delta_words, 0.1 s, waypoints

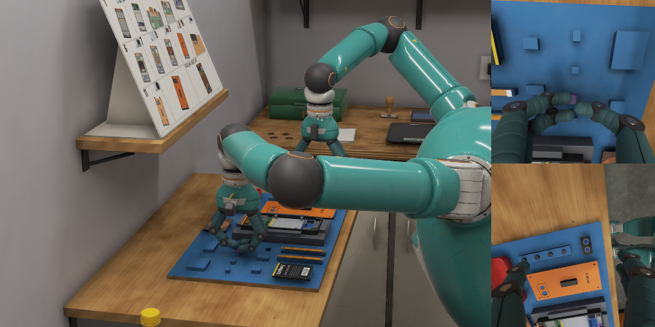R 162 621 1843, 0 100 0, 91 0 -40, 126, tips 0 -75 146, 12 74 147, -12 74 147. L -28 682 1552, 0 100 0, -97 0 26, 0, tips 0 10 129, 12 -10 131, -12 -5 129. Base. Camera 1602, -1 30 95, 100 2 0

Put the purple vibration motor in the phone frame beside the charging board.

R right 0t500500500i500500500m500500500 L up 1 open 1t500498499i500505498m500500500 B499500500
